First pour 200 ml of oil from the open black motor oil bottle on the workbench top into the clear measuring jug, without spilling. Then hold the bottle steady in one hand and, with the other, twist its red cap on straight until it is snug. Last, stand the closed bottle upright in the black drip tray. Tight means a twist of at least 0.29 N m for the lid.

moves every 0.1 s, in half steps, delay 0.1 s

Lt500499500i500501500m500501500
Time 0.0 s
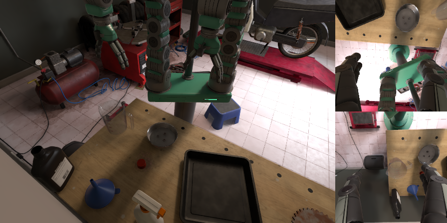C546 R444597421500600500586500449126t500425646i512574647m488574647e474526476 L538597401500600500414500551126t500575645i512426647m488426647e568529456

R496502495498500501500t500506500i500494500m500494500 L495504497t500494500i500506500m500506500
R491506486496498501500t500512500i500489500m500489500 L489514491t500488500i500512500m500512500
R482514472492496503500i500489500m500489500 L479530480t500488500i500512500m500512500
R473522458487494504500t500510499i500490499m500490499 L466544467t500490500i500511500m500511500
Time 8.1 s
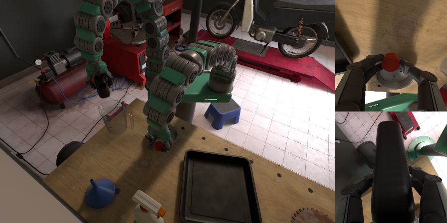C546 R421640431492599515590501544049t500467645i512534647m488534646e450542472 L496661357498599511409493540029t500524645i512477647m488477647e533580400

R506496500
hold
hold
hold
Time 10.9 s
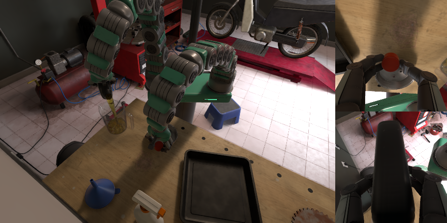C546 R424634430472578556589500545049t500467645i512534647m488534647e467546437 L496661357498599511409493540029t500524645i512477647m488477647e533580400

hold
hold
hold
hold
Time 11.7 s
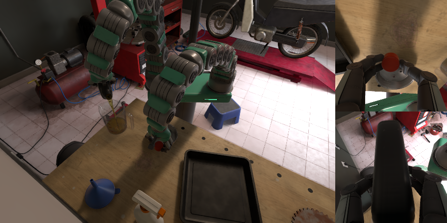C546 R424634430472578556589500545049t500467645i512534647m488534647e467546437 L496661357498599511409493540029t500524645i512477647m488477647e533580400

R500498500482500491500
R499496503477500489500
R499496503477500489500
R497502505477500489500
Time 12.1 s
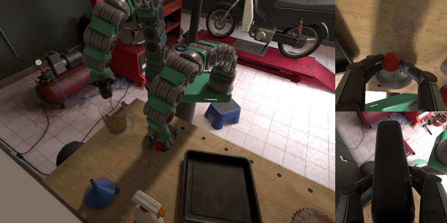C546 R424635430477586546589500545049t500467645i512534647m488534647e464543445 L496661357498599511409493540029t500524645i512477647m488477647e533580400

R496510508475500487500
R494514508470500487500e466494576
R495512510470500485500e463498584
R497510509475500487500e465502573
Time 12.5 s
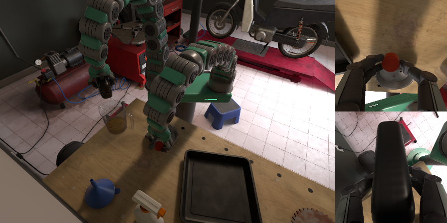C546 R423638431486595528589500545049t500467645i512534647m488534647e457541460 L496661357498599511409493540029t500524645i512477647m488477647e533580400

R497506505482500491500e475504552
R499498503490500495500e490502527
hold
hold
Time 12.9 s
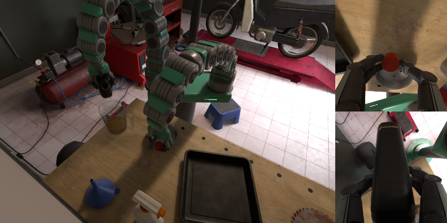C546 R423640432492598516589500545049t500467645i512534647m488534647e451542472 L496661357498599511409493540029t500524645i512477647m488477647e533580400

hold
hold
R491492499498500501500
R480486496496502499500
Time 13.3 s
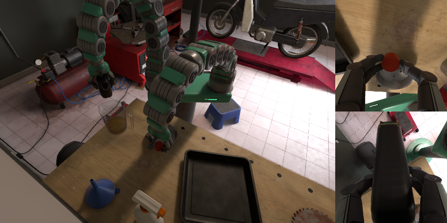C546 R423639432492598516589500545049t500467645i512534647m488534647e451542471 L496661357498599511409493540029t500524645i512477647m488477647e533580400

R464478493489506497500
R451470491484508497500
R436460490480508496500
R425456485477510495500
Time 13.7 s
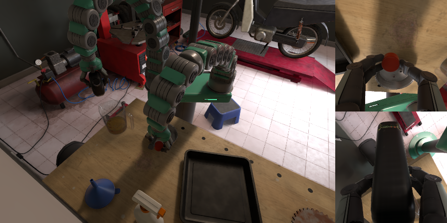C546 R414635430495600507591502541049t500467645i512534647m488534647e446542476 L496661357498599511409493540029t500524645i512477647m488477647e533580400

R427460476473512494500
R441474467473512494500
R458486451473512494500
R479502435475510496500
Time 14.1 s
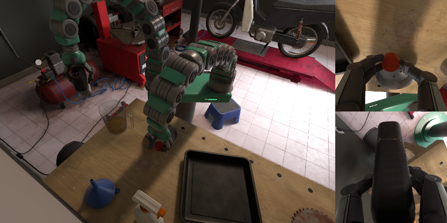C546 R400628423500599488595504532049t500467645i512534647m488534647e435544483 L496661357498599511409493540029t500524645i512477647m488477647e533580400

R501516420475510496500
R512526410475510496500
R522532406475510494500
R525534405473510494500
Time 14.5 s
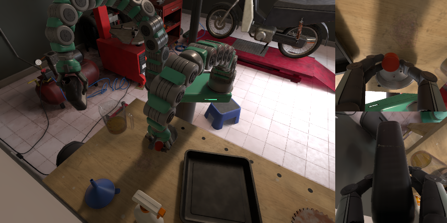C546 R400633403503595468597505523049t500467645i512534647m488534647e428551479 L496661357498599511409493540029t500524645i512477647m488477647e533580400

R525532403473512494500
R525532403473512494500e492528463
R525532403473510494500e492530458
R527536405475510494500
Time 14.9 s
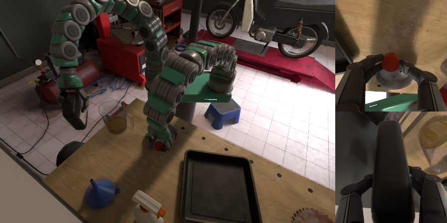C546 R404639385503588452599505515049t500468645i512534647m488534647e426555474 L496661357498599511409493540029t500524645i512477647m488477647e533580400

R527536405475510494500
R525534405473510496500
R525534410475510496500
R525536418477510495500
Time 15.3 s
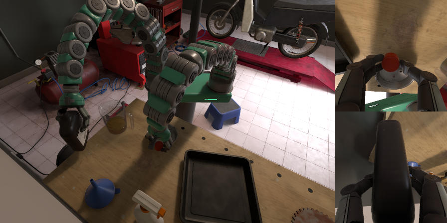C546 R409647361502576436600503506049t500467645i512534647m488534647e423566461 L496661357498599511409493540029t500524645i512477647m488477647e533580401

R520536434481508494500
R517534448484506497500
R510530465489504497500
R509526482
